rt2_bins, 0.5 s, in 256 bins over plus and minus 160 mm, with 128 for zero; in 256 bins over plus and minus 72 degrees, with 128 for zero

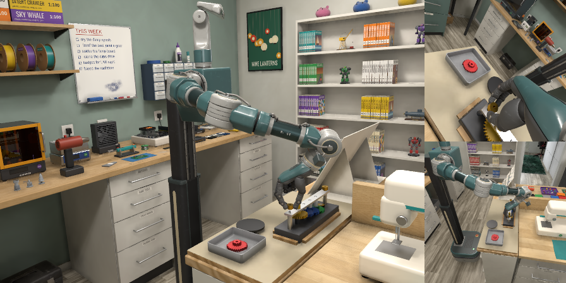R 545 -230 126, -1 0 -100, -96 -29 1, 14, tips 15 32 124, 24 61 125, 6 62 125, -10 43 56, -22 41 51. Base. Camera 990 -1192 550, -59 78 -20, 80 60 -5

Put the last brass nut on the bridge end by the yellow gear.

0 127 129 124 128 128 128 255 128 128 128 128 128 128 128 128 128 128 128 128 128 128 128 128 128 128
